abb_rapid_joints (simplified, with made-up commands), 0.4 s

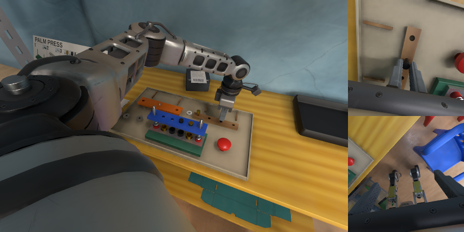R joints 115 31 -91 102 -66 97 -107, 393 -91 332, 0 0 -100, 0 -100 0, 110. L joints 84 46 -105 73 92 -71 -33, 521 314 54, 0 -1 -100, -86 -51 0, 15. Torso joints 410. Base. Head 53 45. Camera 89 65 506, 43 57 -70, 80 -60 0
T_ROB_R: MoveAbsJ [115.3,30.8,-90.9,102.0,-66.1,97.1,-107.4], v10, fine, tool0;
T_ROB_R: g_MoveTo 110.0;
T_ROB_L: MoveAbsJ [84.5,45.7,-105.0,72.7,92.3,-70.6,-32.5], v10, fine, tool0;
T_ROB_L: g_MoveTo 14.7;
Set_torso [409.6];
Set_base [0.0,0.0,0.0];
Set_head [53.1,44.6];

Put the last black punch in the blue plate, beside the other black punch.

T_ROB_R: MoveAbsJ [115.3,30.8,-90.9,102.1,-66.1,97.1,-107.4], v10, fine, tool0;
T_ROB_L: MoveAbsJ [86.8,47.5,-104.1,75.6,92.4,-73.4,-31.6], v30, fine, tool0;
T_ROB_L: g_MoveTo 7.7;
Set_base [0.1,0.1,0.0];
